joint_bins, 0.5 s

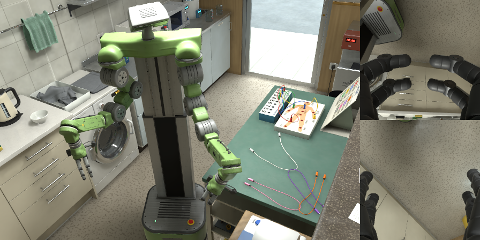R joints 26 -38 96 55 115 155 60, 398 -342 1013, -2 3 -100, 87 48 0, 126, tips 18 -74 147, 18 74 147, -18 74 147, -18 -74 147. L joints 22 16 44 43 99 -164 -135, 529 279 957, -13 -45 -88, 96 -27 0, 22, tips 19 19 130, 18 -19 130, -18 -19 130, -18 18 130. Torso joints 779. Base. Camera 1537 365 2111, -81 -14 -57, -10 99 -9

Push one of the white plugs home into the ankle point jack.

128 129 128 128 128 128 128 255 128 128 128 128 128 128 128 128 128 128 128 128 128 129 139 111 116 139 166 44 128 128 128 128 128 128 128 128 128 128 128 128 128 128 128 128
